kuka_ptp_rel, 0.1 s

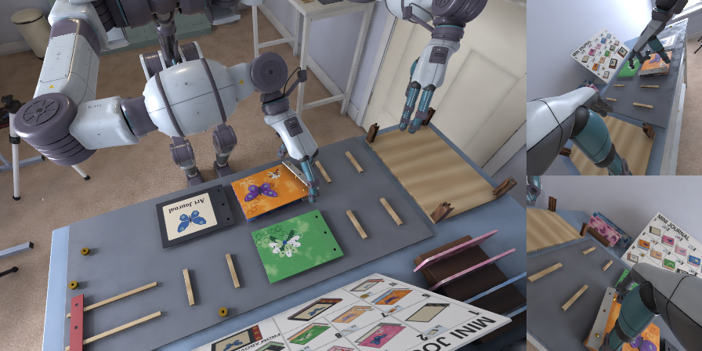R joints 120 17 -84 104 49 -89 79, 740 152 868, 0 0 -100, 100 9 0, 90, tips 17 -9 153, 30 52 80, 6 151 151. L joints 104 76 -55 93 103 -71 -29, 732 490 941, -1 0 -100, -72 69 0, 119, tips 22 14 152, 30 -130 154, 6 -130 154. Torso joints 289. Base. Camera 1129 -100 1449, -56 23 -80, 41 91 -3

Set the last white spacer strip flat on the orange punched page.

R: PTP_REL {A1 -0.05, A2 0.44, A3 0.30, A4 -2.32, A5 0.09, A6 1.20, A7 -1.81}
R: GRIP(90.4)
